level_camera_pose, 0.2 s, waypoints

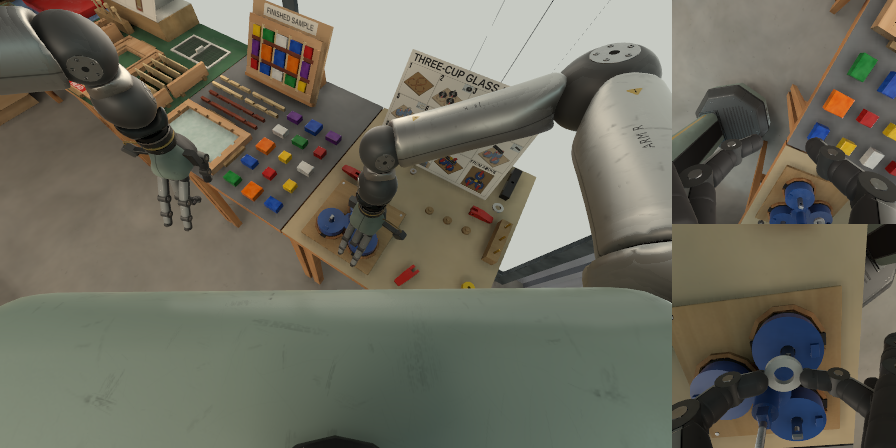R 82 637 273, 2 100 1, -60 2 -80, 25, tips 0 -22 129, 23 92 138, 0 21 130, -23 83 143. L -313 498 327, 0 100 0, 21 0 98, 39, tips 0 29 145, 23 -102 129, 0 -27 146, -23 -102 129. Base. Camera 721, 0 91 42, 100 0 0
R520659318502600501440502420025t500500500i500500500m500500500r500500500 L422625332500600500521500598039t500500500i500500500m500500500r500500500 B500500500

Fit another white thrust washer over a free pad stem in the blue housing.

R516662320501600501443501418010t500503499m500496498 Lm500499500
